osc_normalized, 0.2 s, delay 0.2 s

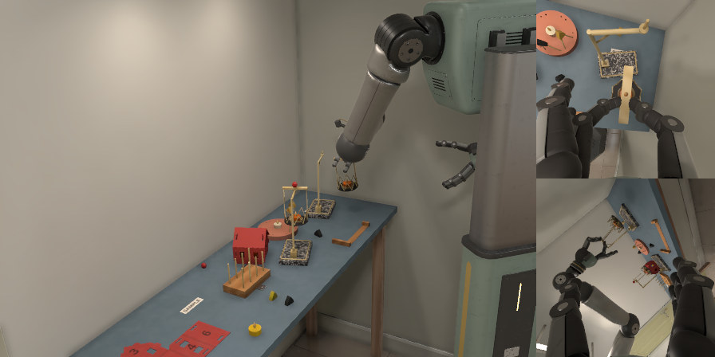R 314 -65 268, 56 75 -34, -61 10 -78, 126, tips 0 -75 145, 23 74 147, 0 74 147, -23 74 147. L 587 176 236, 33 24 -91, 75 -65 10, 7, tips 0 13 144, 23 -79 145, 0 -12 146, -23 -83 143. Base. Camera -1167 870 871, 91 -20 -35, -23 -97 -5

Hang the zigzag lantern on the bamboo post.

[0.000, 0.000, 0.000, 0.000, 0.000, 0.000, -1.00, 0.000, 0.000, 0.000, 0.000, 0.000, 0.000, 0.000, 0.000, 0.000, 0.000, 0.000, 0.000, 0.255, 0.068, 0.074, 0.063, 0.024, 0.084, 1.00, 0.000, 0.000, 0.000, 0.000, 0.000, 0.000, 0.000, 0.000, 0.000, 0.000, 0.000, 0.000, 0.000, 0.000, 0.000]
